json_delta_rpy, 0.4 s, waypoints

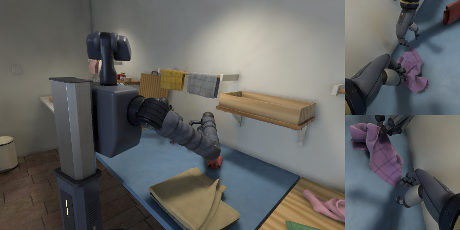R 648 -200 45, 9 -10 -99, 74 67 0, 36, tips 15 21 125, 21 72 125, 4 72 126, -13 73 122, -27 75 109. L 611 -25 92, 0 0 -100, -66 75 0, 0, tips 14 -38 126, 22 -51 126, 3 -52 126, -13 -47 121, -27 -48 110. Base. Camera -486 -649 556, 82 50 -27, 53 -84 5

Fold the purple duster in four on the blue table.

{"right": {"position": {"x": 1.4, "y": 4.3, "z": -0.3}, "rotation": {"roll": 0.5, "pitch": 0.1, "yaw": 0.0}, "thumb": {"thumb_x": 0.0, "thumb_y": 1.0, "thumb_z": 0.0}, "index": {"index_x": 0.0, "index_y": 0.1, "index_z": 0.4}, "middle": {"middle_x": 0.0, "middle_y": -1.0, "middle_z": 0.0}, "ring": {"ring_x": 0.0, "ring_y": -2.0, "ring_z": 0.0}, "little": {"little_x": 0.0, "little_y": -2.0, "little_z": 0.0}}, "left": {"position": {"x": 0.8, "y": -0.4, "z": 0.2}, "thumb": {"thumb_x": 5.4, "thumb_y": -39.0, "thumb_z": -19.7}, "index": {"index_x": -2.7, "index_y": 21.1, "index_z": -9.4}, "middle": {"middle_x": 2.0, "middle_y": 11.6, "middle_z": -5.9}, "little": {"little_x": 0.1, "little_y": 0.0, "little_z": 0.0}}, "base": {"forward": 0.1, "left": 0.0, "turn_left": 0.0}}
